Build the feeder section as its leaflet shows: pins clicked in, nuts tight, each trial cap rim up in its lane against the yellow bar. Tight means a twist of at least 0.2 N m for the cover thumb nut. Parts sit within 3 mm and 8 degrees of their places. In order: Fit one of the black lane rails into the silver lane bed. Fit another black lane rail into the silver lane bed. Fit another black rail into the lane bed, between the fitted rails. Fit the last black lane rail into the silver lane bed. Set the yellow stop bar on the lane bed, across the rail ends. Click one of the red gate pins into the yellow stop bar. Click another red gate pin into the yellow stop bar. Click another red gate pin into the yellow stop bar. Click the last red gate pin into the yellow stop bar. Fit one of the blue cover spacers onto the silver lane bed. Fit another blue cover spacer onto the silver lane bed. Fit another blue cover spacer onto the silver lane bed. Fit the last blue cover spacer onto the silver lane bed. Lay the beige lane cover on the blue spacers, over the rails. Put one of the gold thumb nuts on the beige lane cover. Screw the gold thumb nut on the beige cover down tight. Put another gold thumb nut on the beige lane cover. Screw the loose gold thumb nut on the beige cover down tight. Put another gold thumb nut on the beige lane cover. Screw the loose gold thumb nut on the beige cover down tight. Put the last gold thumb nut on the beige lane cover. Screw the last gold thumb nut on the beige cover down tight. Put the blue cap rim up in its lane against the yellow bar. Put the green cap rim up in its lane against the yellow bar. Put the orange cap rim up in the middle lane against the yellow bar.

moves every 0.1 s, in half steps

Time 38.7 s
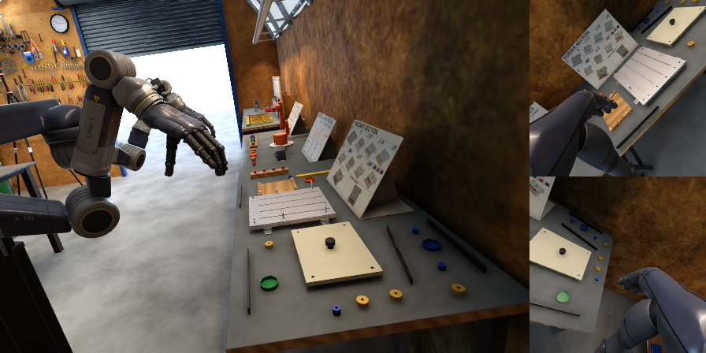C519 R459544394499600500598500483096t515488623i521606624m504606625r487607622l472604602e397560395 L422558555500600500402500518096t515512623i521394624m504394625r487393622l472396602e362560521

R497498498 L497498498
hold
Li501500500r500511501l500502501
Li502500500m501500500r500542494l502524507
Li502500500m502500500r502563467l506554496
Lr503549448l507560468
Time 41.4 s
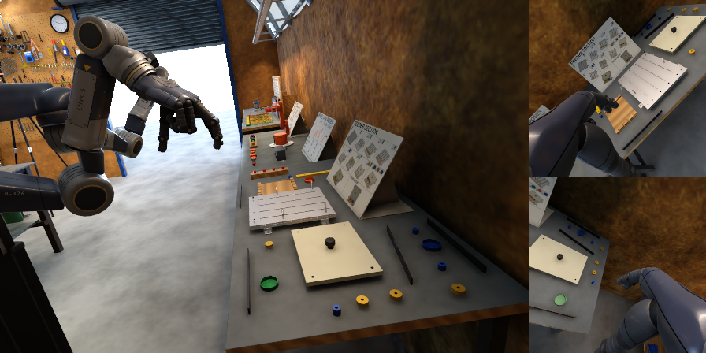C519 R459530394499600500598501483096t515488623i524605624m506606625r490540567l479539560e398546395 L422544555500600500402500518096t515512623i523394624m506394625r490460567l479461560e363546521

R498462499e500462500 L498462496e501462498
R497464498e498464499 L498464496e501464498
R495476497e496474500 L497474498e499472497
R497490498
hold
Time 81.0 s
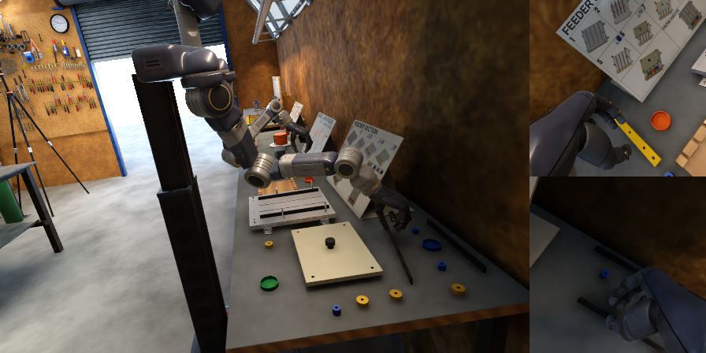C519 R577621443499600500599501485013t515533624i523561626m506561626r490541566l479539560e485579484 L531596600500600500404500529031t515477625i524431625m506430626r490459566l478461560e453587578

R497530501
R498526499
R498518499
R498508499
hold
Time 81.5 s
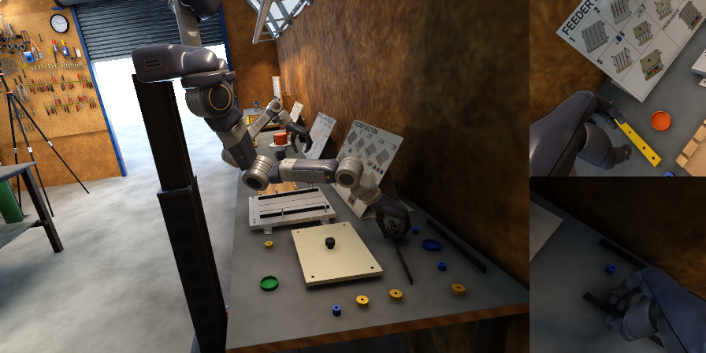C519 R577627444499600500599501485013t515533624i523561626m506561626r490541566l479539560e484580483 L531596600500600500404500529031t515477625i524431625m506430626r490459566l478461560e453587578

hold
Rt500504500i500494499m500494499
Ri500494499
Rt500504500i500495500m500494500
Rt500504500i500496500m500495500
Rt500504500i500496500m500495500
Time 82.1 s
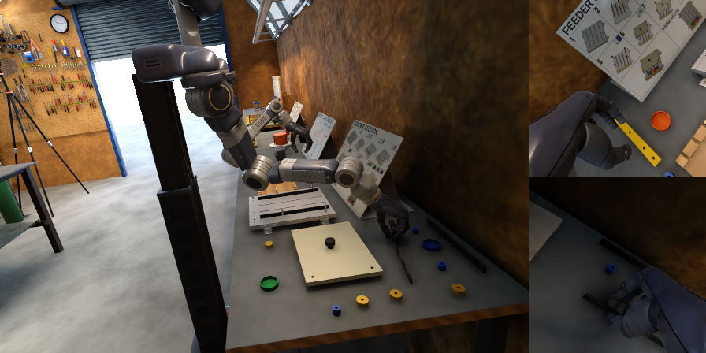C519 R577627443500600500599500485003t515537624i523555625m506554626r490541566l479539560e484580483 L531596600500600500404500529031t515477625i524431625m506430626r490459566l478461560e453587578

Rt500501500i500499500m500499500
Rt501507498i499498499m500497498r500500499l500500499
Rt501513495i499496498m499495496r500500497l501500497
Rt502516494i499494497m499493496
Rt501514494r500500497l501501497
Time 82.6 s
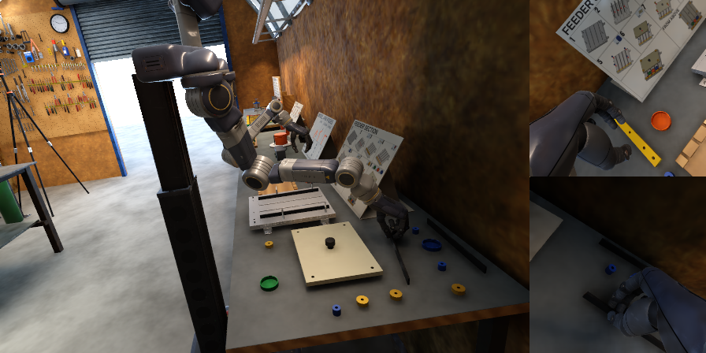C519 R577627443500600500599500485000t515539624i524554625m506553625r490540563l479539557e484580483 L531596600500600500404500529031t515477625i524431625m506430626r490459566l478461560e453587578

Rt501514495i498492497m500492496r500500497
Rl500500498
Rr500500497l500500498
hold
Rr500501497l500501498
R497488498500498500500e503494506
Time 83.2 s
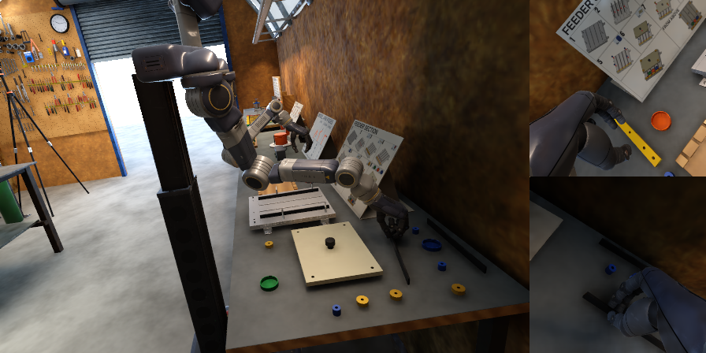C519 R577627443500600500599500485000t515539624i523553625m507553625r490541559l479540553e484580483 L531596600500600500404500529031t515477625i524431625m506430626r490459566l478461560e453587578

R496466500498496499500e507492509
R487446511498488499500r500501498l500501498e499498506
R469436526498476499500e484506500
R453440537500468500500
R442452547500464500500
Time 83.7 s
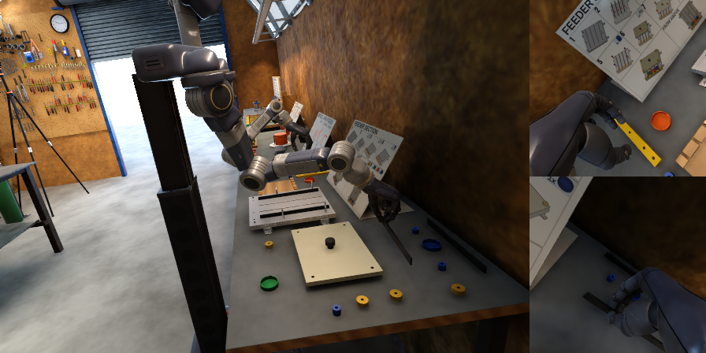C519 R571613448501600499600499501000t515539624i523553625m507553625r490542556l478542551e480581483 L531596600500600500404500529031t515477625i524431625m506430626r490459566l478461560e453587578

R436464553498462499500
R434474554498462499500
R434482554500462500500
R433486555500462500500
R433488555500462500500
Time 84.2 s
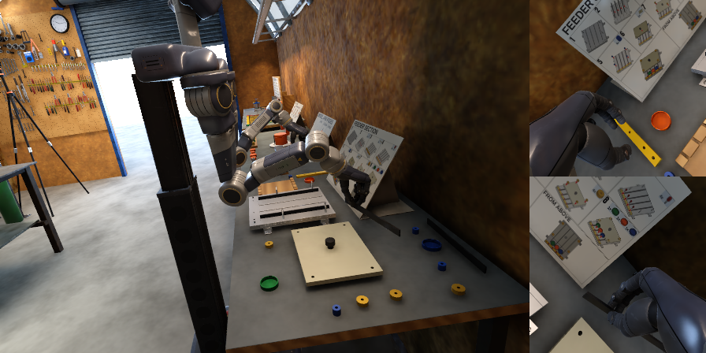C519 R555606464503600497593498536000t515539624i523553625m507553625r490542556l478542551e462587470 L531596600500600500404500529031t515477625i524431625m506430626r490459566l478461560e453587578

R431492554500462500500
R431494554500462500500
R431496554501462498500
R431500554503462499500
R430502556502462501500e488478421
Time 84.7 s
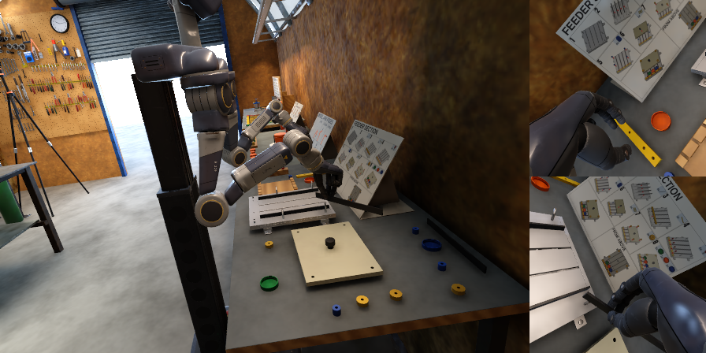C519 R537605479506600498575497566000t515539624i523553625m507553625r490542556l478542551e451586437 L531596600500600500404500529031t515477625i524431625m506430626r490459566l478461560e453587578

R431502557500462500500
R433502555501462498500
R431504554501464498500
R431506554501464498500
R434508554501462498500
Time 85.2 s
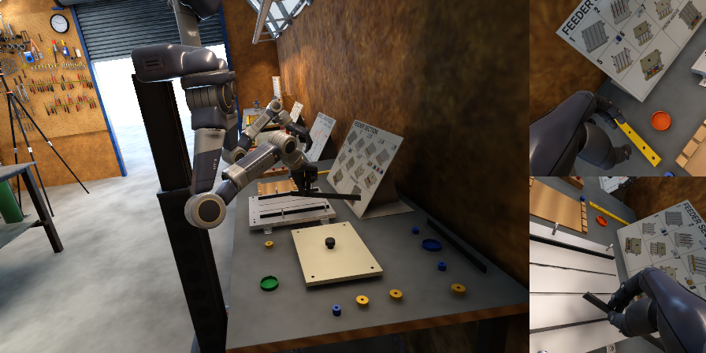C519 R519606495508600500547497588000t515539624i523553625m507553625r490542556l478542551e450581424 L531596600500600500404500529031t515477625i524431625m506430626r490459566l478461560e453587578

R434510554501462498500
R434510554501464498500
R434512554501464498500e524498491
R437516551501464498500
R442518547503466499500
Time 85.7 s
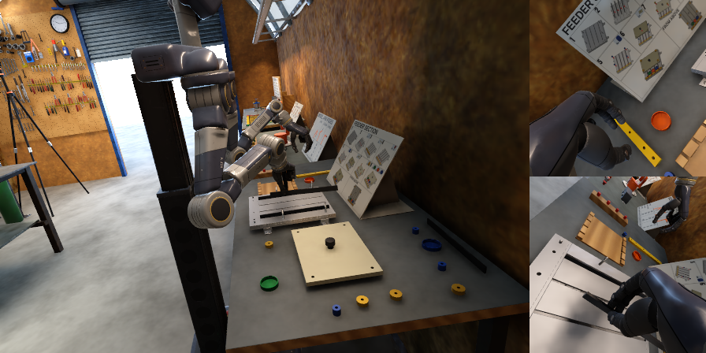C519 R502609510509600503514496599000t515539624i523553625m507553625r490542556l478542551e455580421 L531596600500600500404500529031t515477625i524431625m506430626r490459566l478461560e453587578

R449520539503472499500i499494498r499501500
R458520531501476498500
R471522522501482498500
R480522514502488501500
R490516506502492501500
